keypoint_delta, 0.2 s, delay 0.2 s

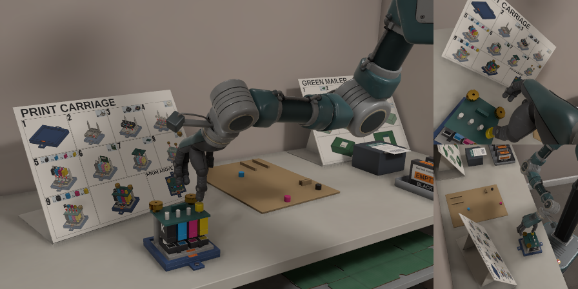R -48 321 857, -8 99 7, -50 -10 86, 60, tips 15 10 125, 24 84 126, 6 84 125, -10 40 66, -22 39 60. Base. Camera 445, 0 26 97, 100 -1 0

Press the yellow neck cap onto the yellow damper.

R500501501495500507499499499t500500500i500500500m500500500r500500500l500500500 B500500500
